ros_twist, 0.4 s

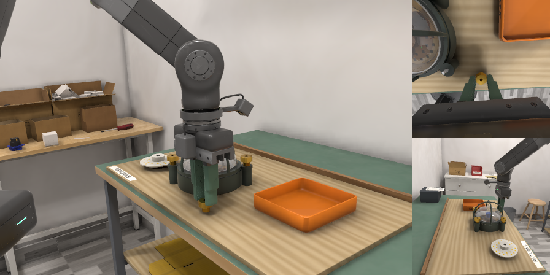R 553 2 42, 0 0 -100, 65 -76 0, 23. Camera 615 -608 298, -9 97 -24, 100 8 -5

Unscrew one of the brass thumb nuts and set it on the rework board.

twist: {linear: {x: -0.001, y: -0.001, z: -0.012}, angular: {x: 0.00, y: -0.01, z: -0.04}}
gripper: {position: 0.036}
